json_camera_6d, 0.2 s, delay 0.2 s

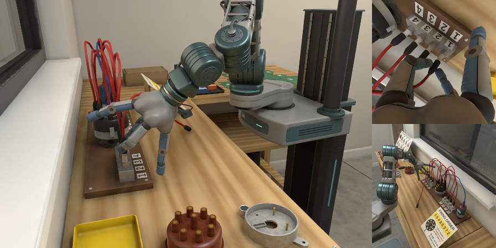R -144 46 755, -67 65 35, -8 40 -91, 16, tips 0 -18 157, 109 0 150, 0 18 157, -98 0 156. Base. Camera 1283, -2 -93 -36
{"arm": {"position": [-0.144, 0.046, 0.755], "rotation": [0.733, 0.644, 0.219, -0.082, 0.403, -0.912], "gripper": 0.016, "thumb": [0.000, -0.018, 0.157], "index": [0.109, 0.000, 0.150], "middle": [0.000, 0.018, 0.157], "ring": [-0.098, 0.000, 0.156]}, "base": [0.000, 0.000, 0.000]}

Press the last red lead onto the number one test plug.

{"arm": {"position": [-0.146, 0.034, 0.751], "rotation": [0.796, 0.576, 0.184, -0.048, 0.364, -0.930], "gripper": 0.018, "thumb": [0.000, -0.019, 0.157], "index": [0.117, 0.000, 0.145], "middle": [0.000, 0.019, 0.157], "ring": [-0.111, 0.000, 0.149]}, "base": [0.000, 0.000, 0.000]}
